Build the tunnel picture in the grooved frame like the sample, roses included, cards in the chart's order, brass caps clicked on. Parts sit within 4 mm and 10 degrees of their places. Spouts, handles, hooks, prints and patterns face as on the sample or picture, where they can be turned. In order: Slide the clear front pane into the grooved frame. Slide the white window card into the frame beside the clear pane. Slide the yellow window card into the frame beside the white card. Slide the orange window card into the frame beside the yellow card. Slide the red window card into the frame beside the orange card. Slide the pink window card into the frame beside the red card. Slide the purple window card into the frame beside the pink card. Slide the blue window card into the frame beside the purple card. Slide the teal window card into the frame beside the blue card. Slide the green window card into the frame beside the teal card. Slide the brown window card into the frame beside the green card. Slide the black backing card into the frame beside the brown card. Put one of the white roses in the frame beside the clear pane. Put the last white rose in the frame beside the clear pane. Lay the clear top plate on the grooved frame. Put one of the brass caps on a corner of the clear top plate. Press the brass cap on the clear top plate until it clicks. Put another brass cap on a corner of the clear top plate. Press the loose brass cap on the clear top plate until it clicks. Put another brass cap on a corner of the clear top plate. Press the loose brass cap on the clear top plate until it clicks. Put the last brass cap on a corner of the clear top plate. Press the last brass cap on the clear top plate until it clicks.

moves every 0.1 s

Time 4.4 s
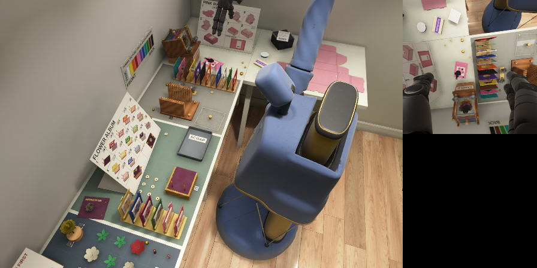C552 R533712612498600500452499412152t500408677i515590678m485590678e640637578

R500499498t500501500i500499500m500499500
R501511498t500509500i500491500m500491500e504502502
R501529498t500512500i500488500m500488500e508507509
R501529499t500511499i500489499m500489499
R501514499t500508499i500490499m500490499
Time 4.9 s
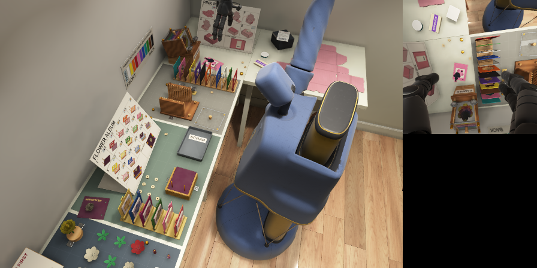C552 R533722612499600500452499412133t500421677i515577678m485577678e642639581

Rt500506500i500489500m500489500
Rt500506500i500488500m500488500
R500498498t500506500i500488500m500488500
Rt500507500i500488500m500488500
Rt500508500i500488500m500488500
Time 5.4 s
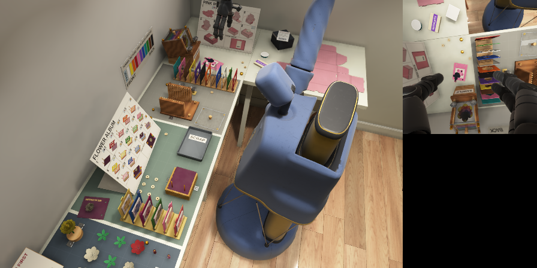C552 R533722612499600500452499412105t500431677i515559678m485559678e643640582

Rt500509500i500488500m500488500
R501497498t500509500i500488500m500488500
Rt500509500i500488500m500488500
Rt500509500i500488500m500488500
Rt500510500i500488500m500488500
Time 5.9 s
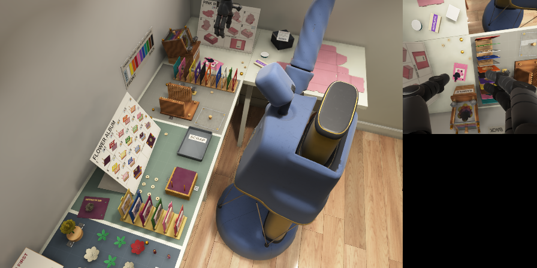C552 R533722611499600500452499412073t500445677i515541678m485541678e643640582

Rt500510500i500488500m500488500
Rt500512500i500488500m500488500
Rt500512500i500488500m500488500
Rt500512500i500488500m500488500
R500496498t500512500i500488500m500488500
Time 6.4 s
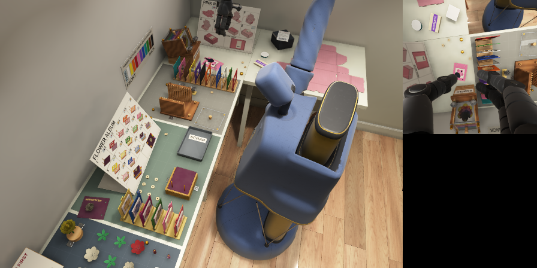C552 R533722611499600500452499412037t500463677i515523678m485523678e643640582

R500491498t500512500i500495500m500495500e500494502
R500485498t500513500i500495500m500495500e500487503
R501479499t500513500i500496500m500496500e501481503
R501475499t500506500i500499500m500499500e500479501
R500472498t500506498i500492498m500492498e499478499
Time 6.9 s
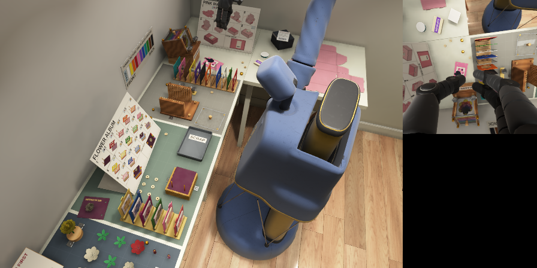C552 R533712611498600500452499412014t500479677i515516678m485516678e643632581

R500475498t500514494i500486495m500486495e499479500
R500476498t500502500i500499500m500499500e500480501
R501479499t500507498i500496499m500496499e500481503
R501479499t500496503i500507503m500507503e500481503
R501478498e500481503
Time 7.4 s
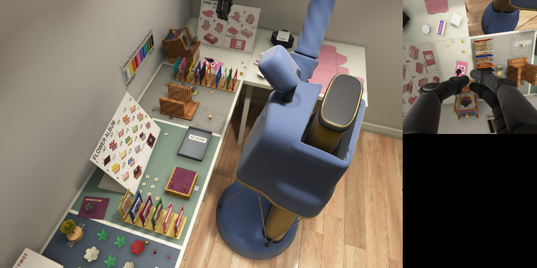C552 R533700612499600500452499412002t500486675i515511677m485511677e642620580

R500478498e500481503
R500479498e500481503
R500479498i500501500m500501500e500481503
R501478498e501481502
R501477499e500481502
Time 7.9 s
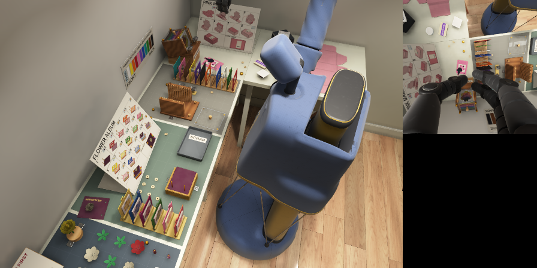C552 R533689611499600500452499412008t500484676i515514678m485514678e642609580

R501478499e500481502
R500479498e500481503
R500478498e500480502
R500479498e501481503
R501484498e502484507
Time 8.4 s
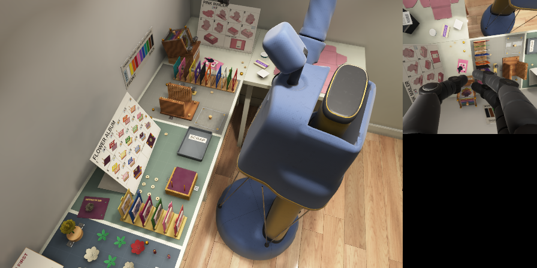C552 R533679611499600500452499412008t500484676i515514678m485514678e642598580

R501490498e502490507
hold
hold
hold
hold
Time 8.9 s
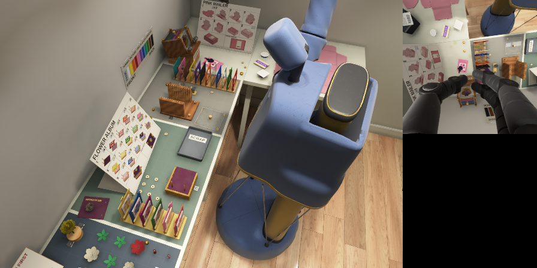C552 R533677611499600500452499412008t500484676i515514678m485514678e643595582

hold
B499500502
B492502510
B481505523
B469508537
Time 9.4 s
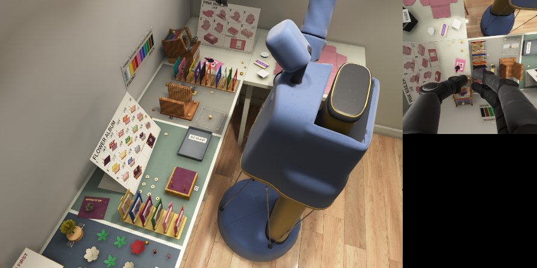C552 R529678605499600500456499410008t500484676i515514678m485514678e642595580

B459511550
B451513561
B445513568
B441514572
B440514574
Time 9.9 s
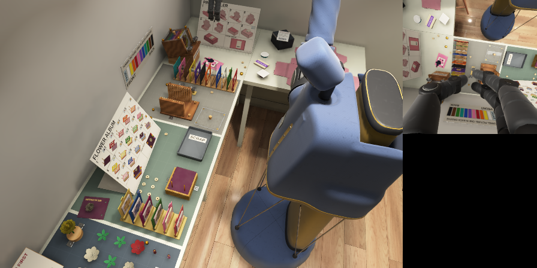C552 R518677565499600500479499402008t500484676i515514678m485514678e632595569

B441514572
B445513566
B453512557
B462510547
B473507534
